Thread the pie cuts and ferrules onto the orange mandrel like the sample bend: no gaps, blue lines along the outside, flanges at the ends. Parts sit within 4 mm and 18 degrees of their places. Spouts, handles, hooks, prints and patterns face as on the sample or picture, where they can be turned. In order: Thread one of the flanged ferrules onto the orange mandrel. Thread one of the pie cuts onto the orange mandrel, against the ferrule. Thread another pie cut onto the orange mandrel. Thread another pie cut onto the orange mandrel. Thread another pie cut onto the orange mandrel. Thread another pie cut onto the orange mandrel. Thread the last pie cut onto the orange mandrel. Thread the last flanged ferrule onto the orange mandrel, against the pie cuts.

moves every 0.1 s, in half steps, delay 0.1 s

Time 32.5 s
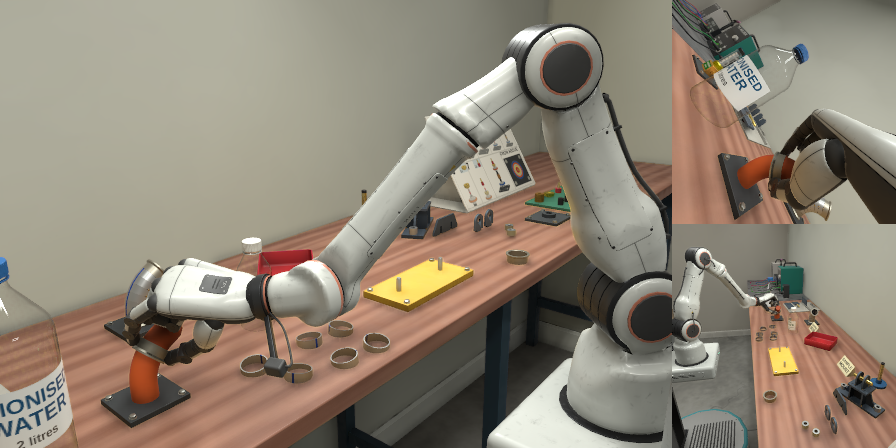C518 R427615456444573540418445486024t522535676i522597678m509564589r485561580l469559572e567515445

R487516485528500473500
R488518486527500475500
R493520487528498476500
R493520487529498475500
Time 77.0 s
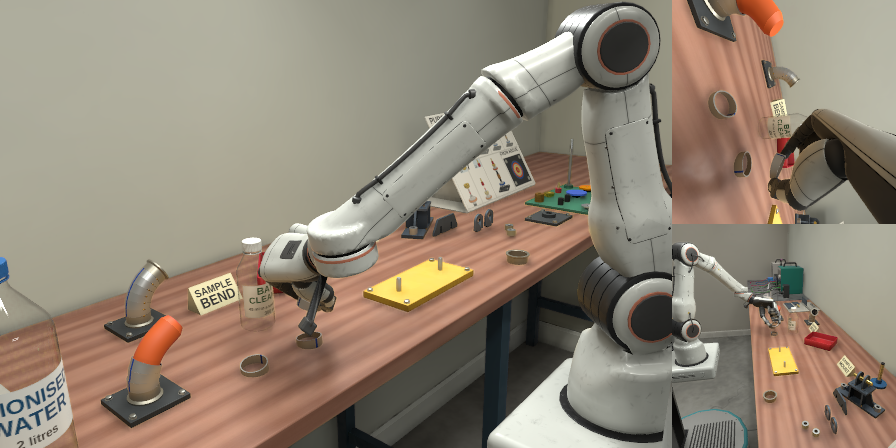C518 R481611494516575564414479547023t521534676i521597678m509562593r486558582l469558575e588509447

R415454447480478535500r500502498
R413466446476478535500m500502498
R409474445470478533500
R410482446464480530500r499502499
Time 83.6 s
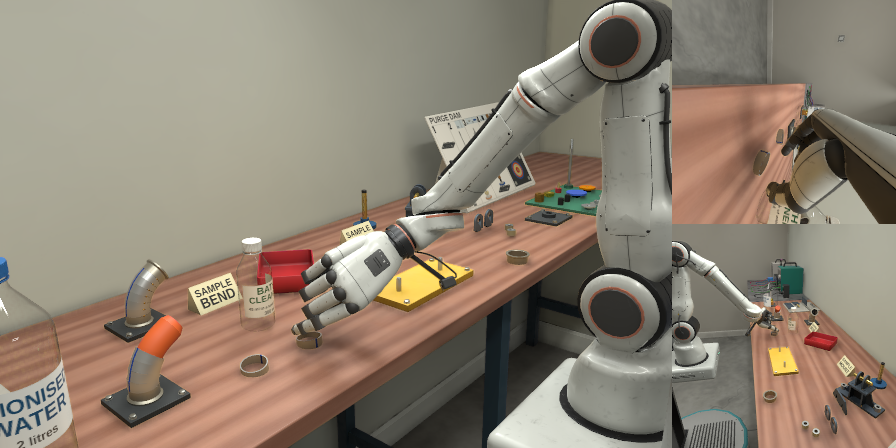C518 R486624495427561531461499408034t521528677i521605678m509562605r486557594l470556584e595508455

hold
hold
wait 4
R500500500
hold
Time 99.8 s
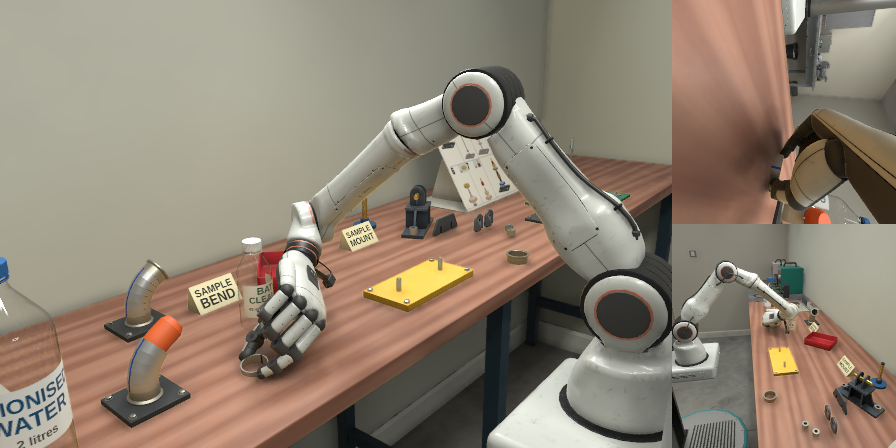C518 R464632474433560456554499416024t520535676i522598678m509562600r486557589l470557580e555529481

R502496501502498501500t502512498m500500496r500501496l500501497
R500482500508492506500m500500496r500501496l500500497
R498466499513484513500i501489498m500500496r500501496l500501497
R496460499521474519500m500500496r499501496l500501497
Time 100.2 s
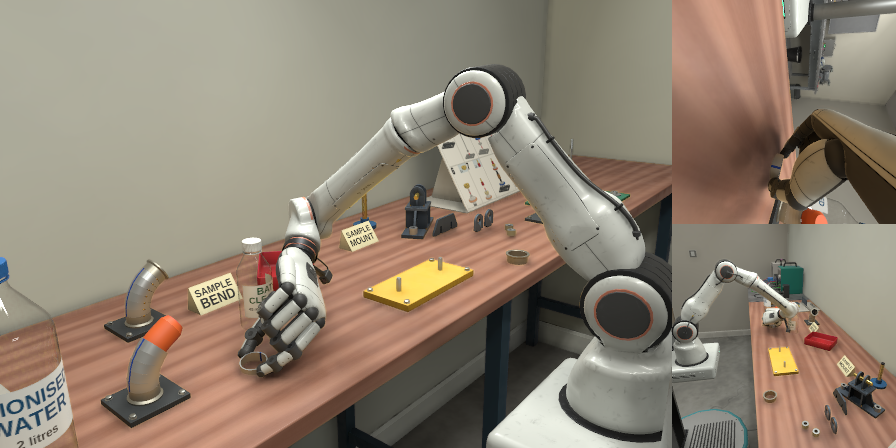C518 R463628474433559455559506419023t521535676i521598678m509562594r486558584l470558576e557527479

R490462503527466523500t500511498m500501496r499501497l500501497
R486464502528460526500
R486468502526458525500m500502498r500502498l500501498
R483470502527458523500
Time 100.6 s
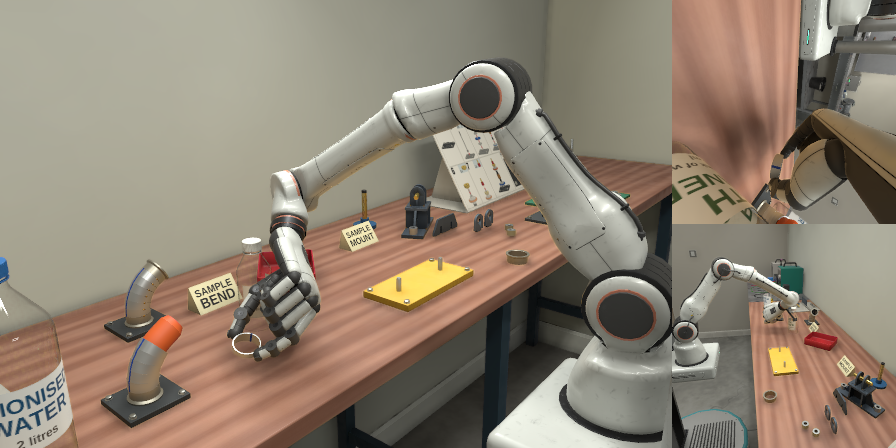C518 R461622474435556449573530439024t521535676i521598678m509563590r486559581l469559573e557526476

R479468501527456523500
R477468500524456521500
R474470501525456519500
R473472499524454521500
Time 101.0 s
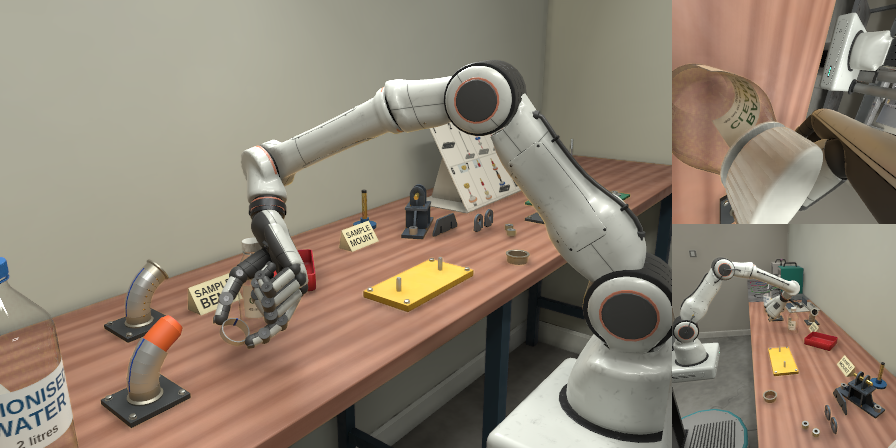C518 R456614474446557438581554479025t521535676i521598678m509564589r486560580l469560572e553527472

R473472499523454520500
R473472499523454520500
R474474498523454520500
R474474498523454520500
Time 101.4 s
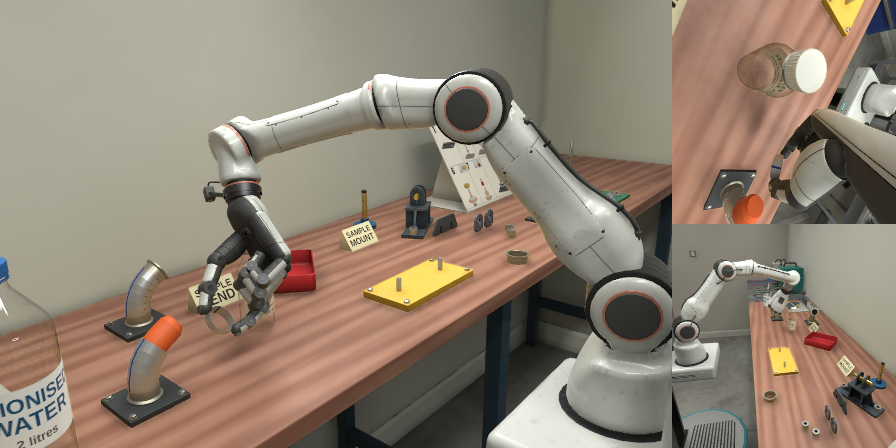C518 R450609474461561431573566518025t521535676i521598678m509564589r486560580l469560572e549529470

R474476498521454519500
R477480497521452519500
R478484496521452519500
R479484494519452517500
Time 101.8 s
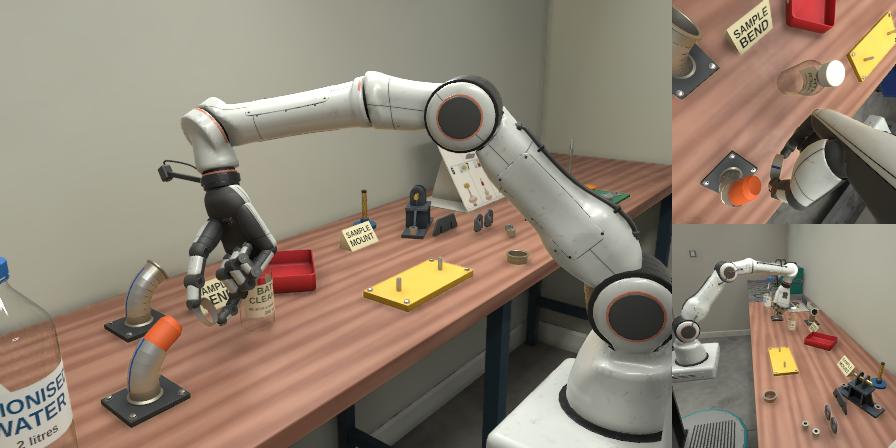C518 R446606473477567430553569549025t521535676i521598678m509564589r486560580l469560572e546531467

R481486495519452517500
R484488495521452516500
R485488493520452513500
R484490491520450513500
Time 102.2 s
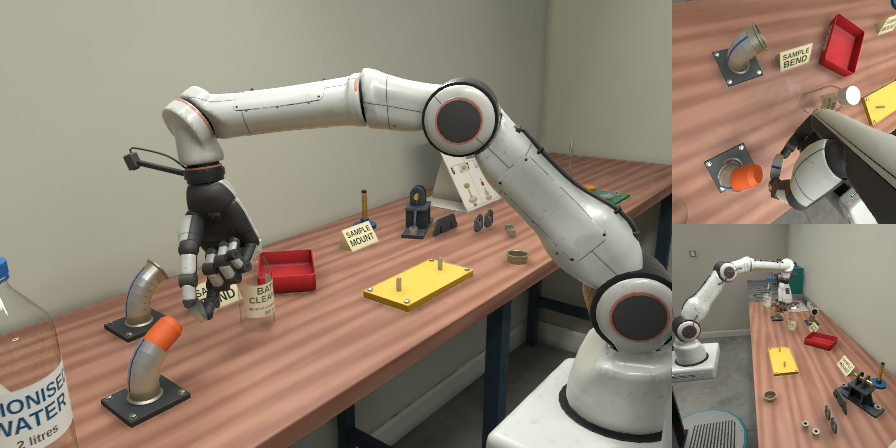C518 R442604472495575435521565573025t521535676i521598678m509564589r486560580l469560572e544532464

R486492492519450512500
R487494490520450510500
R489494489520450510500
R488498486520454507500
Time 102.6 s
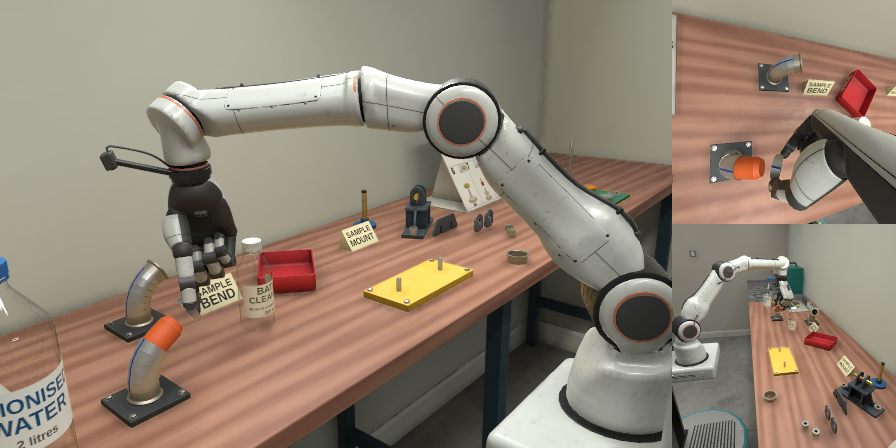C518 R439603471515585450480552583025t521535676i521598678m509564589r486560580l469560572e544531458

R490498487518460506500
R491500488512470504500
R494500491508480503500
R496502492505490504500
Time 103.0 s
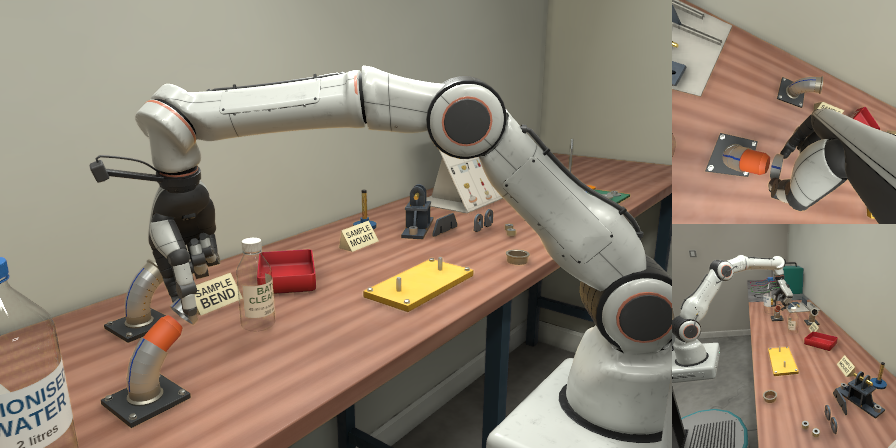C518 R437604469523590463460544581025t521535676i521598678m509564589r486560580l469560572e544531456

R498502493502494501500
hold
hold
hold
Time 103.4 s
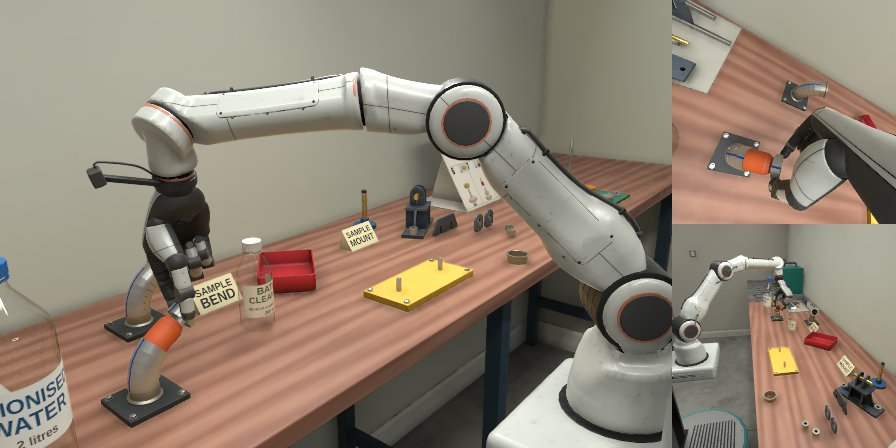C518 R436605468524591465456542579025t521535676i521598678m509564589r486560580l469560572e543531455

R496502492498502503500
R489508484t499511498r499501499
R486512482499502502500
R485512481
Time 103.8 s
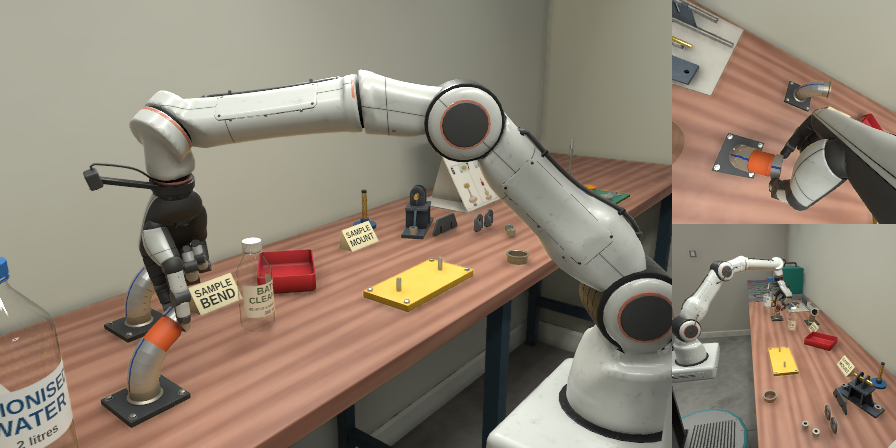C518 R434606466523590464456543579025t519535676i521598678m509564589r485561579l469560572e542532454

R483514479
R483514479
R486512482501500498500
R489508484505500496500
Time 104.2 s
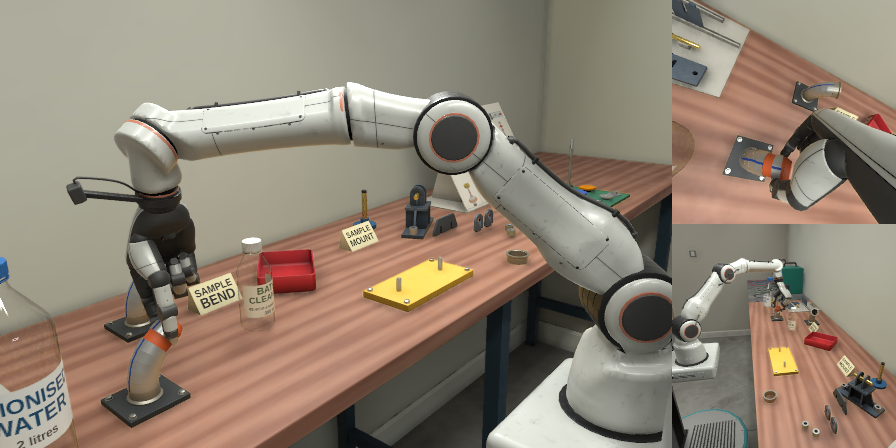C518 R430610461523590464457542580025t519535676i521598678m509564589r485561579l469560572e537537453

R493506487508500493500t502511498
R493504490509500492500
R496500495505500494500
R501498498502500497500
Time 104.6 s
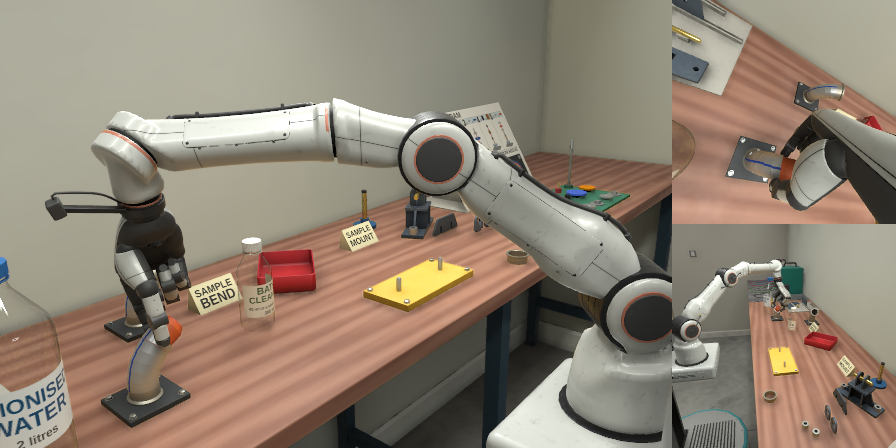C518 R428611459527591469459540582025t519535676i521598678m509564589r485561579l469560572e533542451

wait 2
Rt501508498i501492498
Rt500503500i500497500
Rt500499500i500501500
Rt500499500i500501500
Rt500498500i500502500
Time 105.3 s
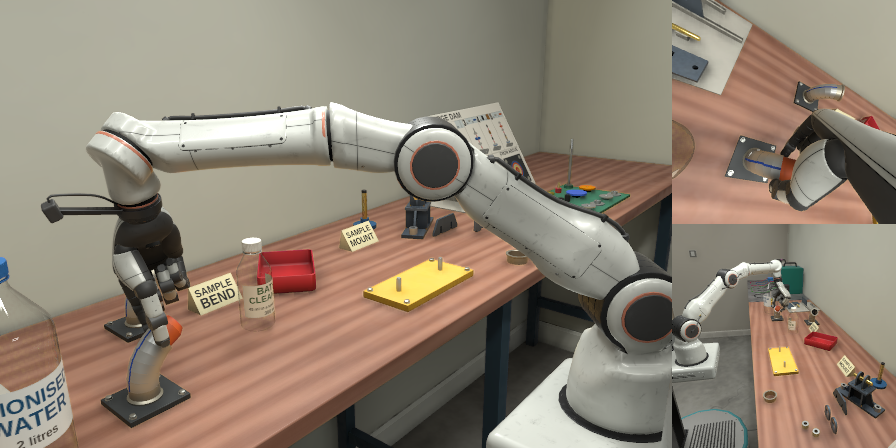C518 R428611459528591470459540582027t519533676i521599678m509564589r485561579l469560572e532543450

Rt500498500i500502500
Rt500495500i500505500m500499502r500499502l500499502
Rt501492500i500508500m500499508l500500504
Rt502493500m500497510r500498508l501498505
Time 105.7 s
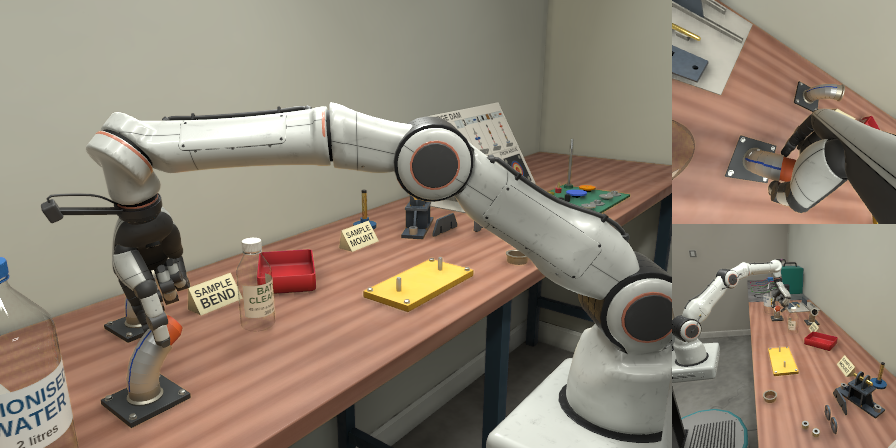C518 R428611459528591470459540582033t519529676i521604678m509563591r485560580l468559573e532543450

Rm500499510r500498506l502497508
Rm500500507l501497506
Rm500501505r501498505l500500502
R506494502l500500503
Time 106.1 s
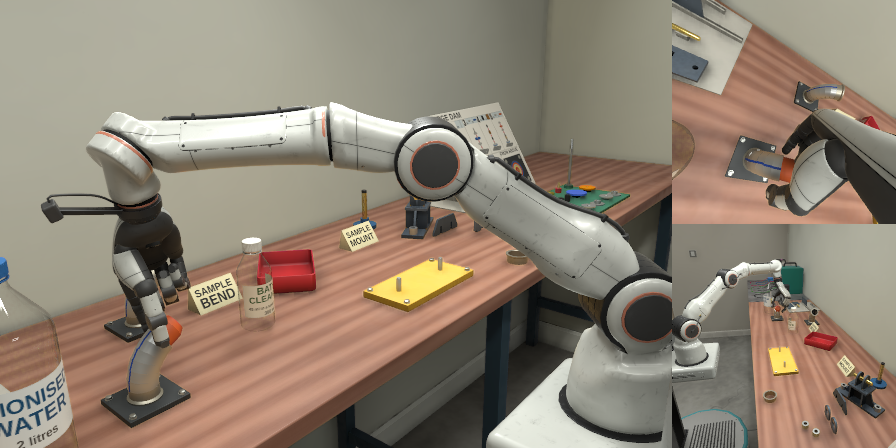C518 R428611459528591470459540582040t521524676i521609678m509562603r486558587l469556581e532543450

R517480513503498500500r500500503
R532464527508494499500r500500502
R552450540521486499500r500501502l501499501
R572448548534480496500r500501502
